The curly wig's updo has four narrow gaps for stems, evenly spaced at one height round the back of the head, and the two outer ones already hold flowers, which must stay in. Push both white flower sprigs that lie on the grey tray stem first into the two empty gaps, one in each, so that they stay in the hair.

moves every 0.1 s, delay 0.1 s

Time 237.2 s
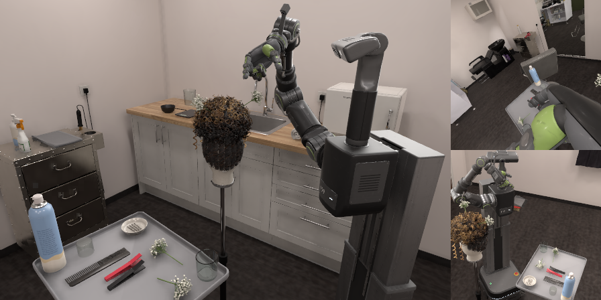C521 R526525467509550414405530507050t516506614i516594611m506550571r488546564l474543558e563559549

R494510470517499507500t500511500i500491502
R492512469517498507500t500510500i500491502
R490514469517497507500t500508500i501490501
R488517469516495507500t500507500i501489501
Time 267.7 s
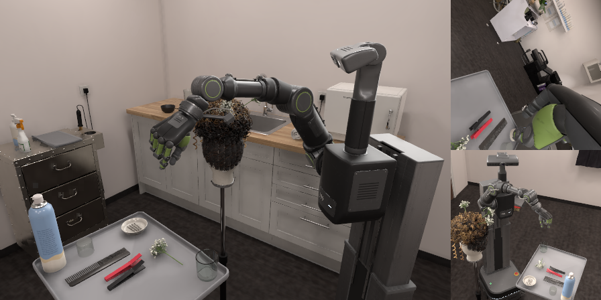C521 R466577429471595511447493416012t516531613i518569613m506550571r488546564l474544558e555549486

R501523500e500521500
R501520500e500522500
R501521499e500521500
R501520499e500521500
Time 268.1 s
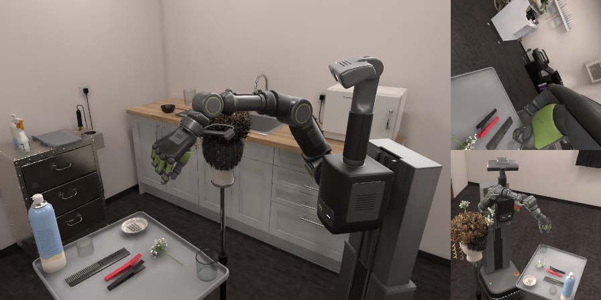C521 R466587429471595510447493416012t516531613i518569613m506550571r488546564l474544558e555558486

R501520500e500521500
R501519500e500521500
R501520500e500521500
R501521499e500521500
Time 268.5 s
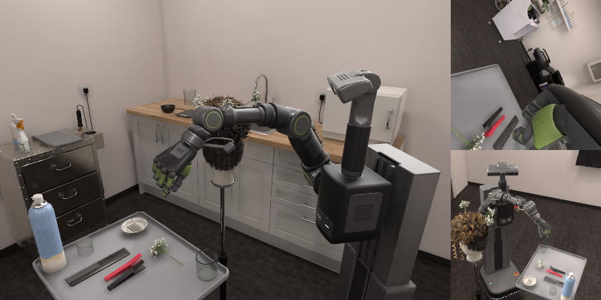C521 R466596429471595510447493416012t516531613i518569613m506550571r488546564l474544558e555567486

R501520499e500521500
R501520500e500521500
R501519500e500521500
R501520500e500521500
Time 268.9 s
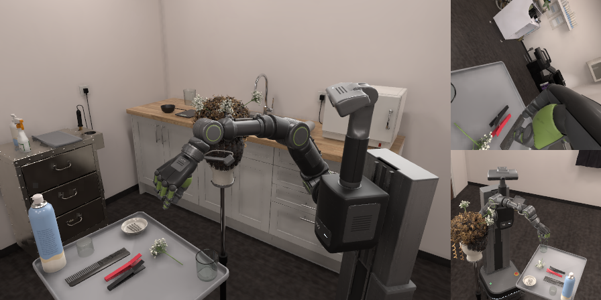C521 R466606429471595510447493416012t516531613i518569613m506550571r488546564l474544558e555576486

R502520499e500521500
R502521499e500521500
R501519500e500521500
R501519500e500521500
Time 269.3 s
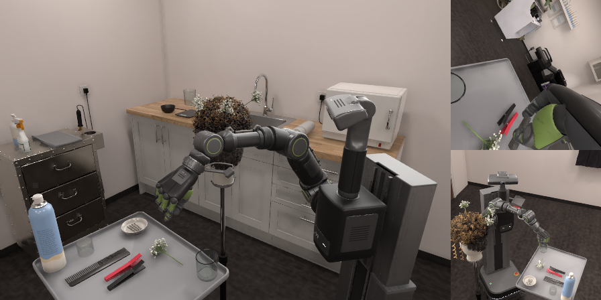C521 R466615429471595510447493415012t516531613i518569613m506550571r488546564l474544558e555585487

R501520500e500521500
R501520499e500521500
R501519499e500521500
R501517500e499521499
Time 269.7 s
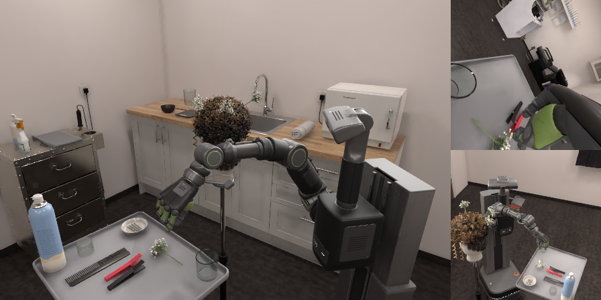C521 R466623429471595510447493416012t516531613i518569613m506550571r488546564l474544558e555595487

R501513500e499520499
R501507500e499513499
R501502499
hold
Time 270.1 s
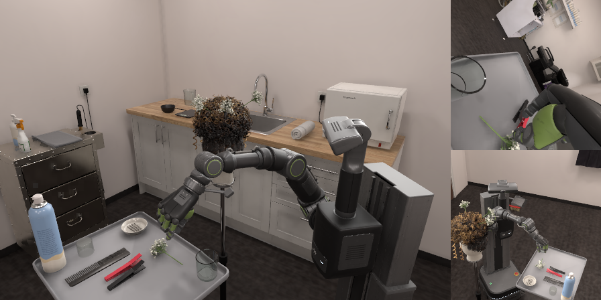C521 R466629429471595510447493416012t516531613i518569613m506550571r488546564l474544558e555602486

hold
hold
hold
R497510501
R494522503
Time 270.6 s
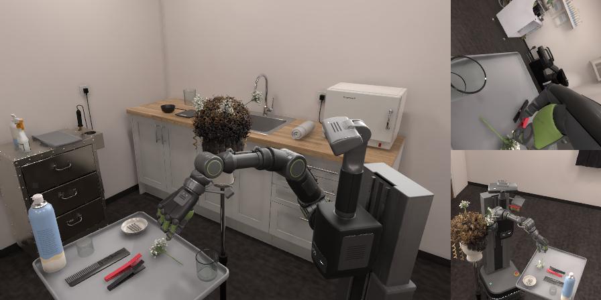C521 R466629429471595510447493416012t516531613i518569613m506550571r488546564l474544558e555602486

R491531504
R489533504
R490532504
R493527503t500502500i500498500
